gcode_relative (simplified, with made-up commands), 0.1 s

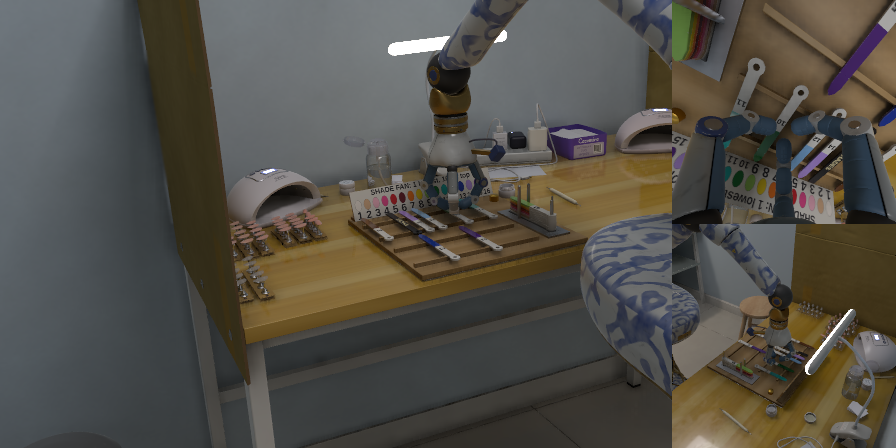R 561 170 32, 0 -2 -100, -10 100 -2, 20, tips 0 -18 133, 15 9 133, -16 9 133. Base. Camera -647 690 477, 92 -22 -33, -26 -96 -8

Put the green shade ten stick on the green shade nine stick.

G91 G1 X0.2 Y0.2 Z-3.2 A0.0 B0.0 C0.0 S19.8
